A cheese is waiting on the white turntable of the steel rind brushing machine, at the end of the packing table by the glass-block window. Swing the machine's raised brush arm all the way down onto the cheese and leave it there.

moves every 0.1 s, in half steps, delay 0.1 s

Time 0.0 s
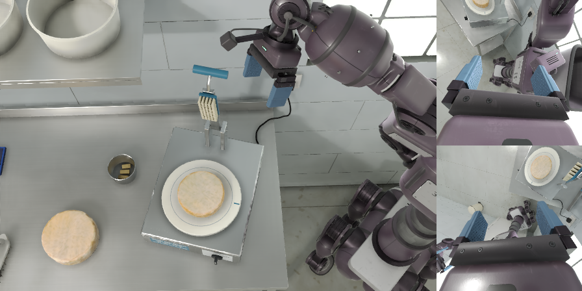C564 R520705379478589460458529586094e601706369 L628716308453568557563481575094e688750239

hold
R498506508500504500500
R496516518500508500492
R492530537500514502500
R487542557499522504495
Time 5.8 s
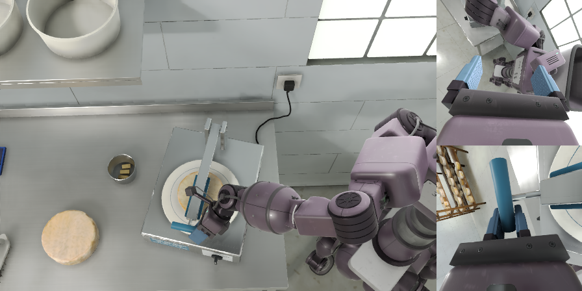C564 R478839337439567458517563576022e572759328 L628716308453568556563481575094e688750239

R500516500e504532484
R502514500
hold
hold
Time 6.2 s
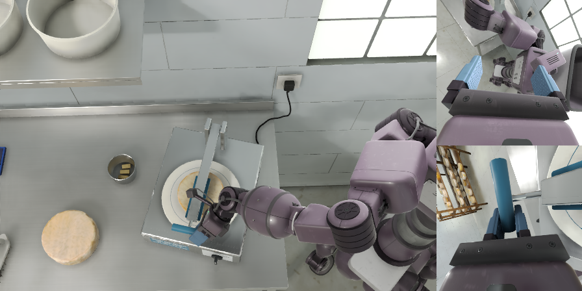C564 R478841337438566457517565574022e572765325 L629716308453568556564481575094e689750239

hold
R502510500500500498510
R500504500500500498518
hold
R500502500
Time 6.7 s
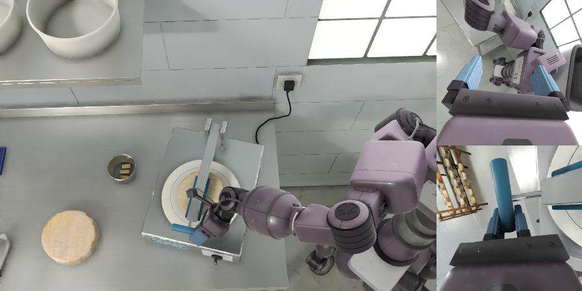C564 R478841337438566457517565574022e572765325 L629717308453568557563481575094e688750239

R500496500
hold
Re493484511
Re490472518
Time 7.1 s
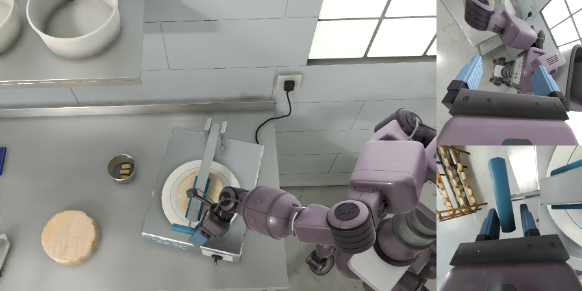C564 R478842337439566457517564575040e572765325 L629716308453568556563481575094e688750239

Re487474520
R503494503
R512486509
R523472515500500500508e515468505
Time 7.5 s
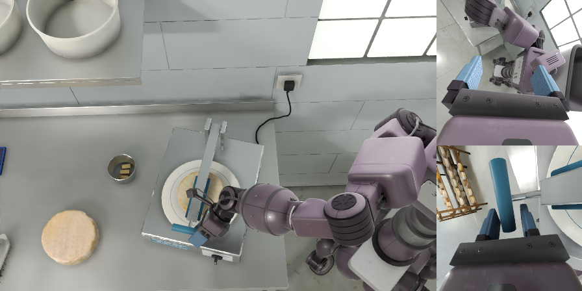C564 R478841337438566457517564574040e571760328 L628716309454568556563481575094e688750239

R534454522e524450510
R540438530500500500526e528432521
R542428530e533426526
R539428527500500498540e537430525
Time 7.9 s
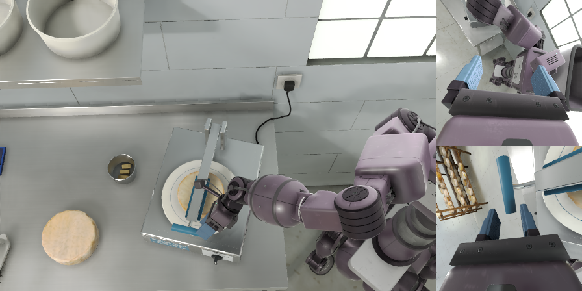C564 R485832342438566457517565574040e576750331 L628716308454568557564481575094e688750239

R534430522500500498530e540438521
R527440518500498500525e537450519
R519456515e530474505
R510476508e520494494
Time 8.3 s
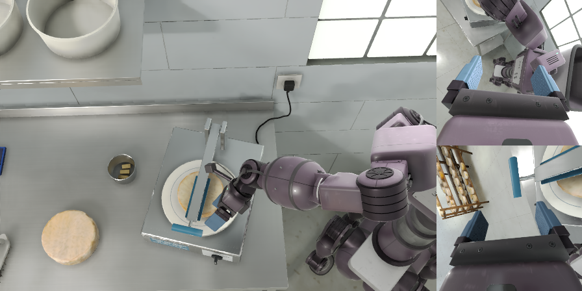C564 R493817347439566457517564574094e584736335 L628716308453568557563481575094e688750239

R502490500
hold
hold
R500500502
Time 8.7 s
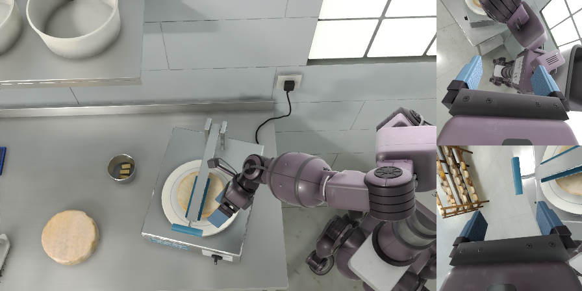C564 R494814348439566457517564575094e586736335 L628716308454568557563481575094e688751239

hold
hold
hold
hold
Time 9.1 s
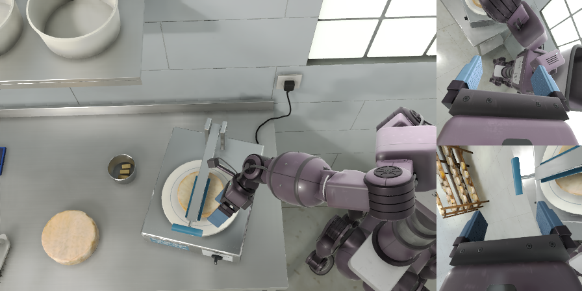C564 R494814349439566457517564575094e586736335 L628716308453568557563481575094e688751239

hold
hold
hold
hold
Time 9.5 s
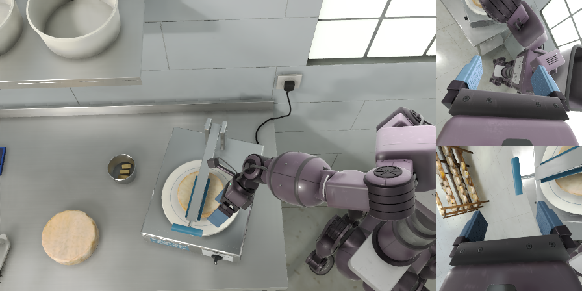C564 R494814349439566457517564575094e586736335 L628716308453568556563481575094e688751239

hold
hold
hold
hold
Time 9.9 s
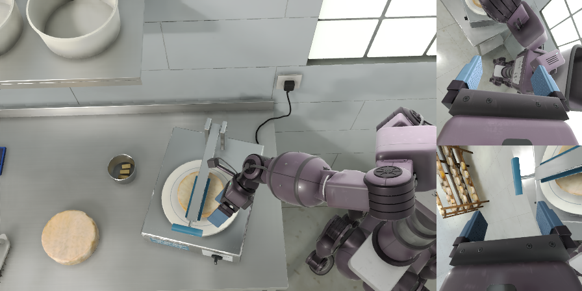C564 R494814349439566457517564575094e586736335 L628716308453568556563481575094e688751239

hold
hold
hold
hold
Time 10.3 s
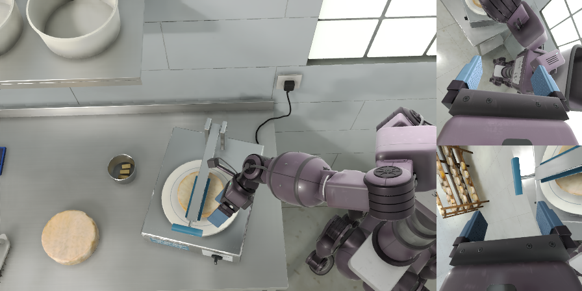C564 R494814349439566457517564575094e586736335 L628716308453568556563481575094e688751239

done
